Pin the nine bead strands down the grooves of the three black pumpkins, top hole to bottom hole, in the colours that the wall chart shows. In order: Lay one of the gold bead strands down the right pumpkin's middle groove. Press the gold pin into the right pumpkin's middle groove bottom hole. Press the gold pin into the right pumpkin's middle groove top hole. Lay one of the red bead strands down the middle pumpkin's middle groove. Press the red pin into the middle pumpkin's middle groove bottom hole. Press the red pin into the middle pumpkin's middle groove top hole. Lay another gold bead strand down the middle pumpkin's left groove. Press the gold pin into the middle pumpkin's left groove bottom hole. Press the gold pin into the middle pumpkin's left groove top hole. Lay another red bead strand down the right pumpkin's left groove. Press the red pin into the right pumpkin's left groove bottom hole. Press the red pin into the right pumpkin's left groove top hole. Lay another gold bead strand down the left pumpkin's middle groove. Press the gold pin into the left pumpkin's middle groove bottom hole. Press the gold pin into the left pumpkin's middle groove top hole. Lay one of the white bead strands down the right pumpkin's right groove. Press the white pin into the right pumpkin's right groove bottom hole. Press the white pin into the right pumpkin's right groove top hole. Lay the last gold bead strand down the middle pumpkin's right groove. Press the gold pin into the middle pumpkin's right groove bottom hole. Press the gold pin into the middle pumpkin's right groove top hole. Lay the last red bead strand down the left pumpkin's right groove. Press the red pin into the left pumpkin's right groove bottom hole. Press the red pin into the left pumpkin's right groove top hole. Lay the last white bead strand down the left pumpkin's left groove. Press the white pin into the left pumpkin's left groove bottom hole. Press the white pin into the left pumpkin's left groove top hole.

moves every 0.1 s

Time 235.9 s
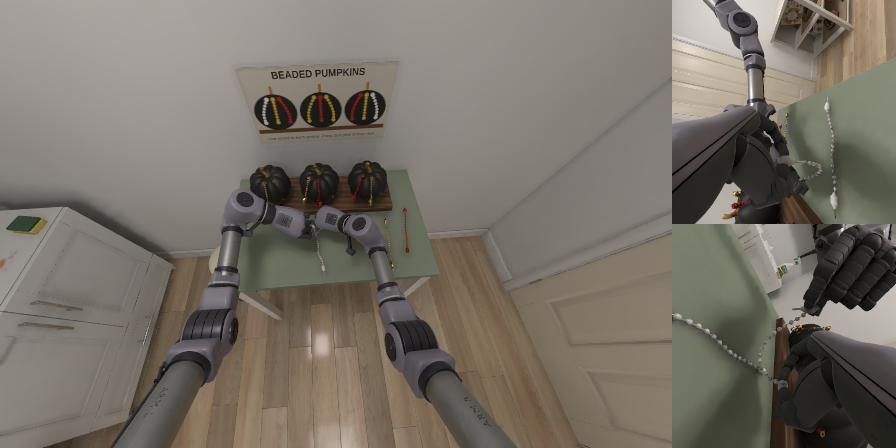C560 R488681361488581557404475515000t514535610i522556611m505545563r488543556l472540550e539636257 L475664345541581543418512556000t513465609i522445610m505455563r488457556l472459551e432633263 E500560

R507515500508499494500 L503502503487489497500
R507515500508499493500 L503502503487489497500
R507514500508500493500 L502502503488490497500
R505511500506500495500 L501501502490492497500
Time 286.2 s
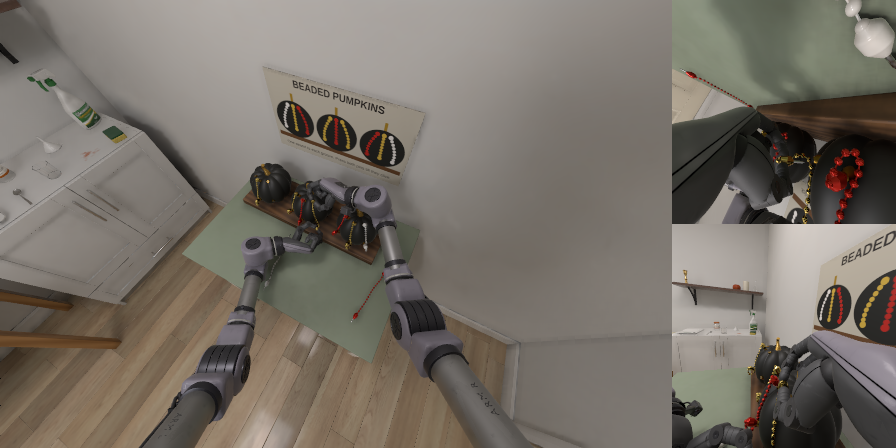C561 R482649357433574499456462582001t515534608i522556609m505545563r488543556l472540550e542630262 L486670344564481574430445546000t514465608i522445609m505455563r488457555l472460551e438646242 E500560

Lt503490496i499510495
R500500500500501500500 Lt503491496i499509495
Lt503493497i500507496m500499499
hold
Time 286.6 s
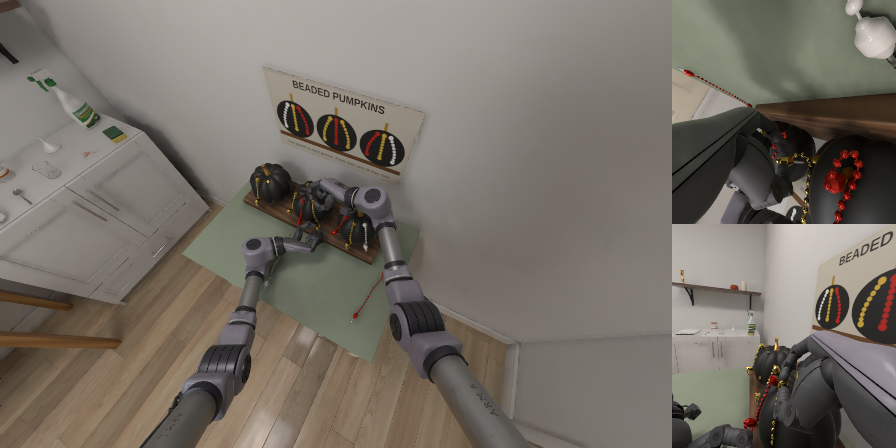C561 R482650357433574499457462582001t515534608i522556609m505545563r488543556l472540550e542630261 L486670344564480575430445545001t514465608i522445610m505455562r488457555l472460551e439646242 E500560

hold
hold
R499502501503498503500 L501501502498500499500
R499504502506497505500 L501502504496501498500
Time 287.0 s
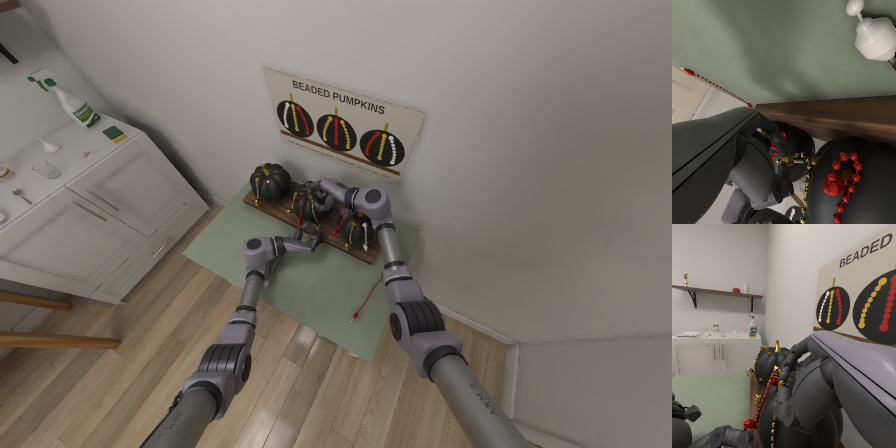C561 R481650357431573500457460581001t515534608i522556609m505545563r488543556l472540550e542630261 L486670345563481575430446546001t514466608i522445610m505454562r488457555l472460551e439646243 E500560

R500505503505498504500i499493496 L501502505
R500503502t501509496i499491495 L500502505
R500503501t501507497i499493497 L500502503
R499502501 L500501502
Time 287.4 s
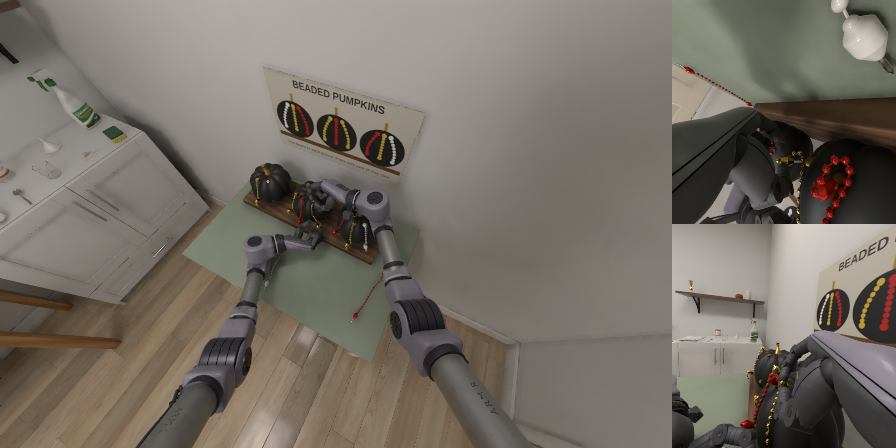C561 R481652358429570502457455578001t514534608i522556610m505545563r488543556l472540550e542629262 L486671347564482575429448548001t514466608i522445610m505454562r488457555l472460551e439644246 E500560

R499501501 L500500502
R500501501 L500500502
hold
hold
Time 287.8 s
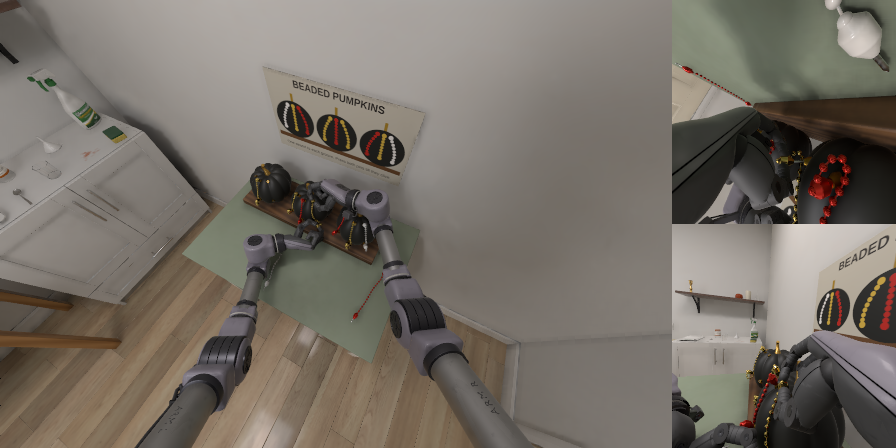C561 R481652358429570502457455578001t514534608i522555610m505545563r488543556l472540550e542629262 L486671347564482575429448548001t514466608i522445610m505454562r488457555l472460551e439644247 E500560

hold
hold
R500501501 L499501501
R500502501 L499501502499500501500
R500503501t502509496i499492495 L499500503
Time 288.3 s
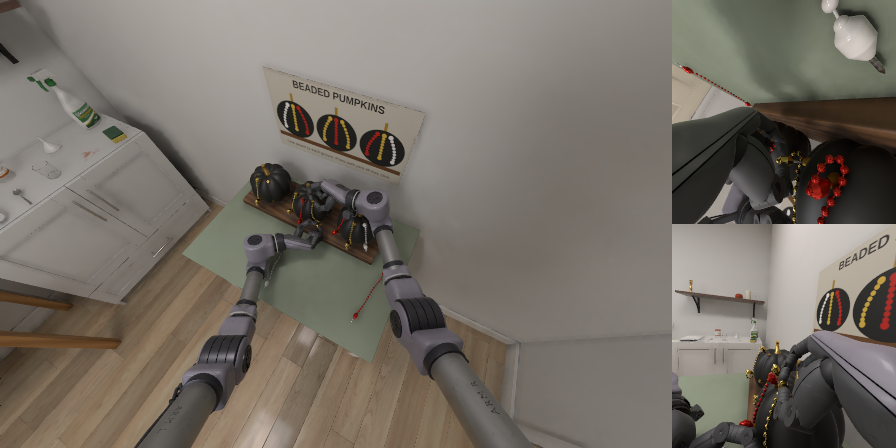C561 R481652358429570502457455578001t515534608i522556610m505545563r488543556l472540550e542629263 L486672348564483575430447548001t514466608i522445610m505454562r488457555l472460551e439644247 E500560

R499503501t502510495i499490494 L499500503500500500500
R499503502t502512495i499489494 L499500503i499508496m500500501
R499503502t503513494i499488493 L499500503t503491496i499509495
R500502502t503512495i499489494 L499501503t503489495i499511494
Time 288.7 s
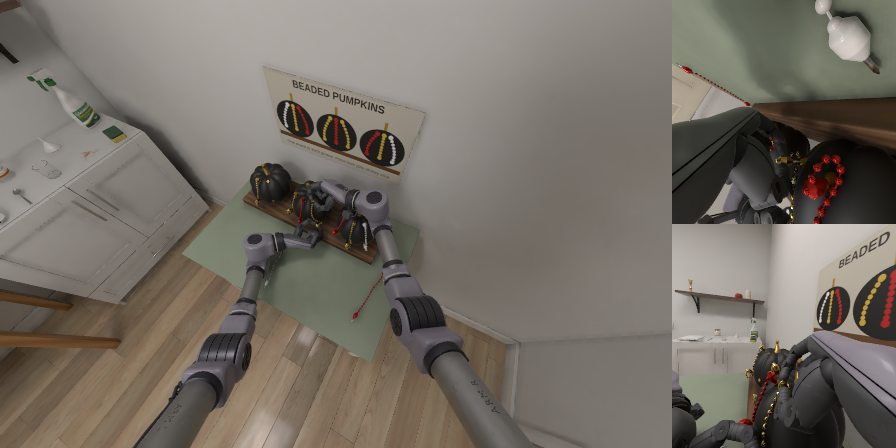C561 R481653359429570502457455578001t515534608i522555610m505545563r488543556l472540550e542628263 L486672348564483575430448548001t514465608i522445610m505454563r488457555l472460551e439643248 E500560

Rt503513494i499488493 L499500504t503488495i499512493
R500502501t503515493i499487492 L499500504t504487494i499513492
Ri499486491 L499500504t505486493i499514491
hold
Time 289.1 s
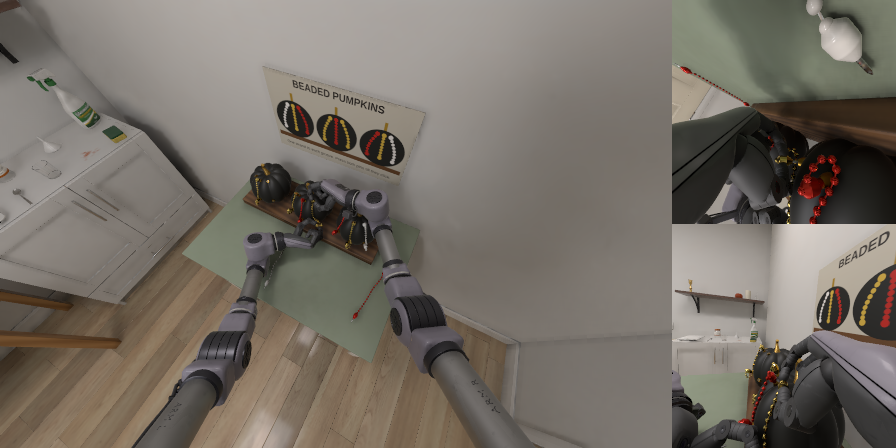C561 R481653359429570502457455578001t515534608i522555610m505545563r488543556l472540550e542628264 L486672349564483575430448548000t513465608i522445609m505454563r488457555l472460551e439642249 E500560

hold
R499501500
R500500500
R500499499
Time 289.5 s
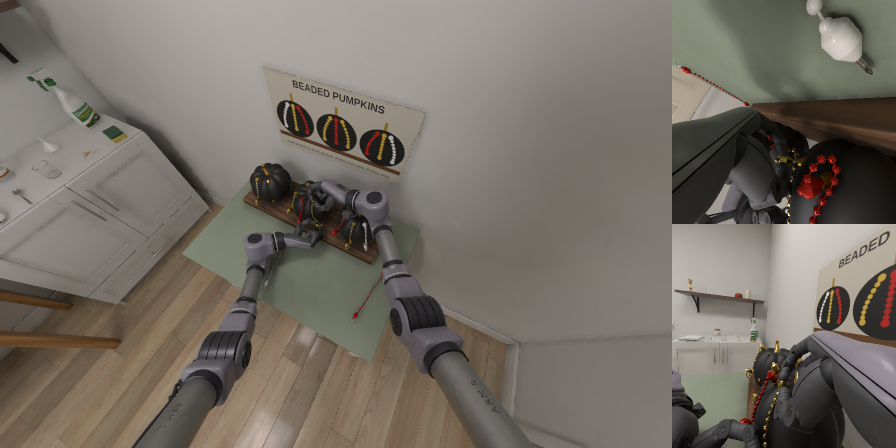C561 R481653359429570502457455578001t514534608i522555610m505545563r488543556l472540550e542628264 L486672349564483575430448548000t513465607i522445609m505454563r488457555l472460551e439642249 E500560

Rt503513494i499488493
Rt502509496i499491495
Rt502507497i499492496
hold
hold
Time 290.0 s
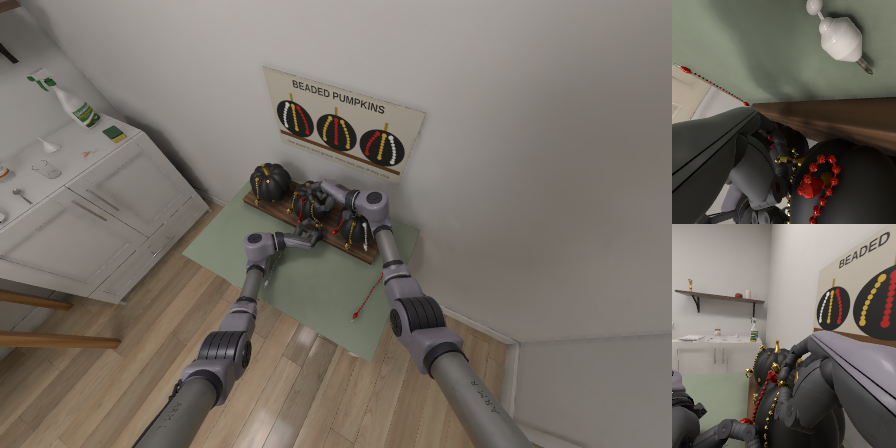C561 R481653358429570502457455578001t514534609i522555610m505545563r488543556l472540550e542628263 L486672349564483575430448548000t513465607i522445609m505454563r488457555l472460551e439642249 E500560

hold
R499499501
R499500502501501500500
hold
Rt502509496i499492495
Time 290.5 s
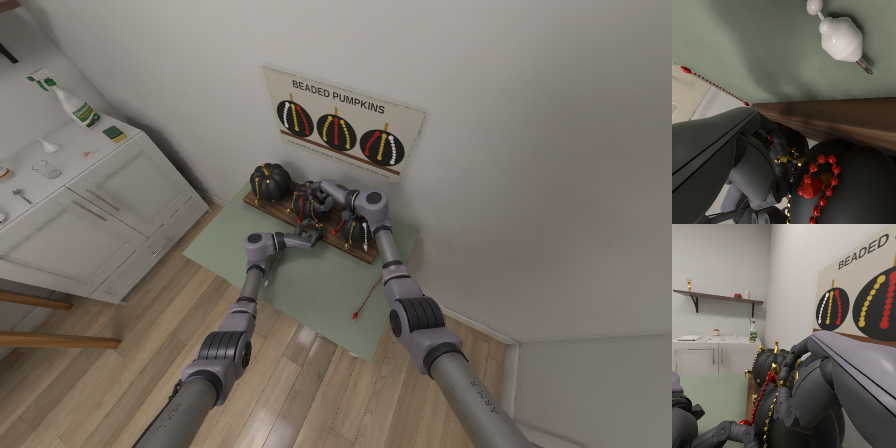C561 R481653359429570503458454578001t514534609i522555610m505545563r488543556l472540550e542628263 L486672349564483575430448548000t513465608i522445609m505454563r488457555l472460551e439642249 E500560

R499501502t502510495i499490494
R499502502t502512495
R500499501t502513494i499488493 L500500501
R500500500t503515493i499487492
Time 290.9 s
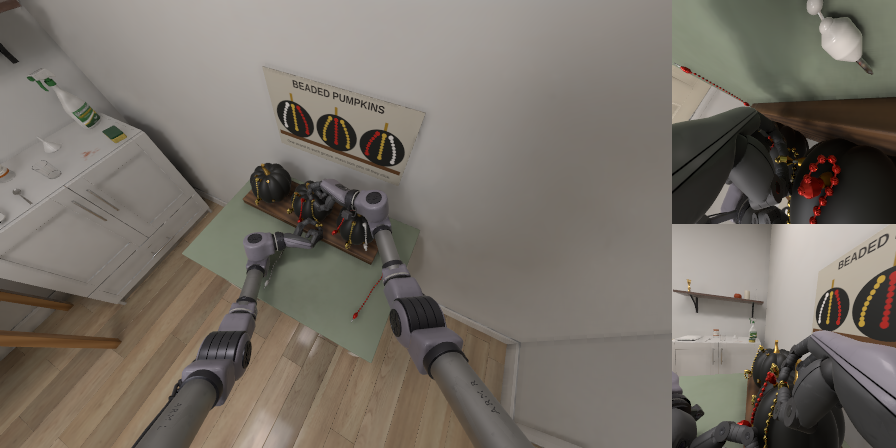C561 R481653359429570503458454578001t514534609i522555610m505545563r488543556l472540550e542628263 L486672349564483575430448548000t513465608i522445609m505454563r488457555l472460551e439642249 E500560

hold
hold
hold
hold
R499500500i499486491
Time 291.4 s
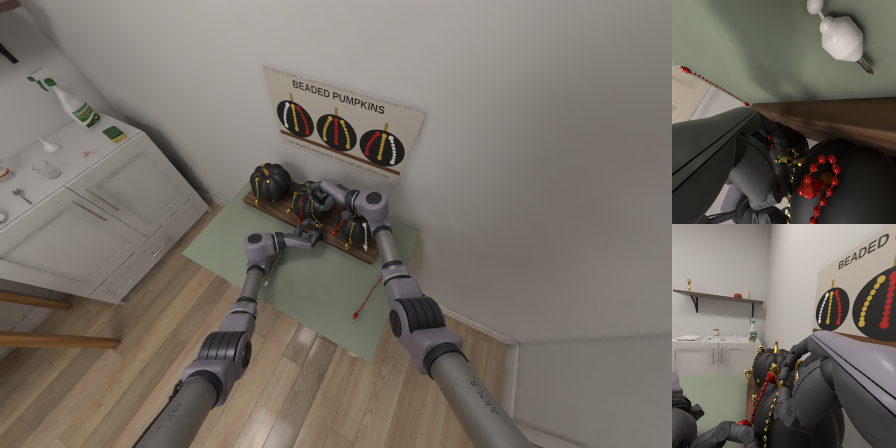C561 R481653359429570503458454578001t514534609i522555610m505545563r488543556l472540550e542628263 L486672349564483575430448548000t513465608i522445609m505454563r488457555l472460551e439642249 E500560

Rt503516492
R500499499t503514493i499487492
R500498499t502510496i499491495
Rt503508497i500492496
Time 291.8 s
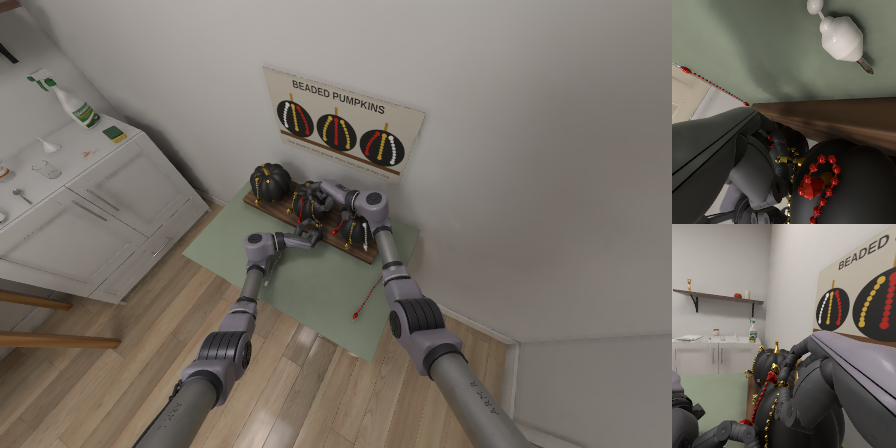C561 R481652358429570503458454578001t513534609i522555610m505545563r488543556l472540550e542629262 L486672349564483575430448548000t513465608i522445609m505454563r488457555l472460551e439642249 E500560

hold
hold
hold
R500499500 Lt504486494i499514492
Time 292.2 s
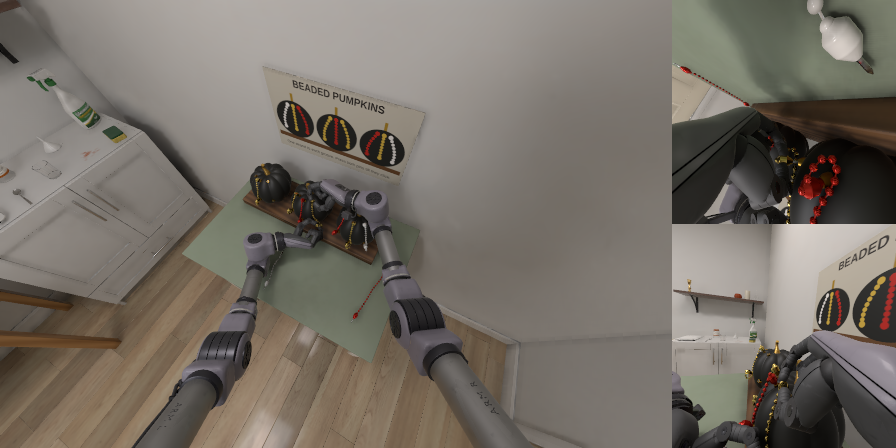C561 R481652358429570503458454578001t514534609i522555611m505545563r488543556l472540550e542629263 L486672349564483575430448548000t513465608i522445609m505454563r488457555l472460551e439642249 E500560

Rt502505497i500496496m500499502r500499502l500499502 Lt504491496i500508495m500501502r500501503l500501502
Rt502499499i501504498m500498507r500498506l500499504 Lt503500499i500498498m500502507r500501505l500501504
Rt502495500i501509499m500500508r500499507l501497506 Lt503507501i501491500m500500508r500503508l501502508
Rt501493500i501509500m500501507r500499506l501498506 Lt502508502i501491501m500502508r500501506
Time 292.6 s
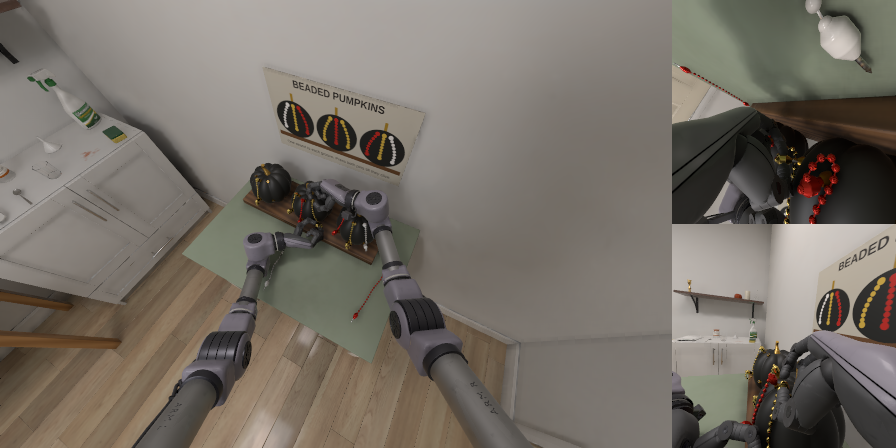C561 R481652358429570503458454578006t516532609i522561609m505544570r489541562l473538555e542629262 L486672349564483575430448548005t515468608i522440609m505456570r489459562l473462557e439642249 E500560

Rm500500506r500499505l500499505 L500500500i501491501m500500505r500501505
Rt500498500i500502500 Lt501505501i500497501r500501503l500500502
Rm500499502 Lt501504500
R500500501500500499500 Li500501500m500500501
